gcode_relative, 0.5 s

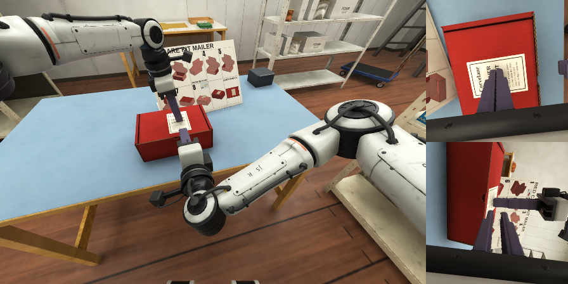R 495 87 129, 94 29 -17, 17 5 98, 14. L 610 124 110, 4 -13 -99, -96 -28 0, 1. Base. Head 0 46. Camera 151 0 453, 70 0 -72, 0 -100 0

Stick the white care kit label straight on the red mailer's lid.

T2 G91 G1 X0.0 Y0.3 Z-5.2 A0.0 B0.0 C0.0 S5.4
